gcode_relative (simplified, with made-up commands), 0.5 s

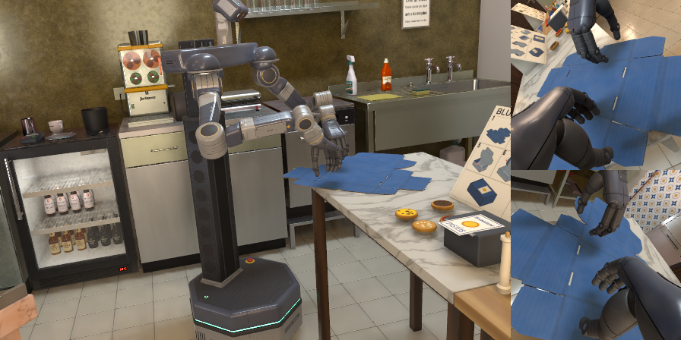R 486 -116 868, 0 0 -100, 23 97 0, 53, tips 15 13 124, 21 80 125, 4 80 125, -12 81 122, -28 84 109. L 443 66 868, 0 1 -100, -71 70 1, 53, tips 17 -13 124, 21 -81 125, 4 -81 125, -12 -81 122, -27 -83 109. Base. Camera 1131 -1536 1335, -53 80 -28, 85 53 -8

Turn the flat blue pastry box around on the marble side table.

T1 G91 G1 X-10.1 Y23.2 Z-9.1 A-0.2 B-0.1 C-28.8 S53.2
T2 G91 G1 X27.8 Y13.4 Z-7.7 A-0.1 B0.1 C-34.1 S53.5
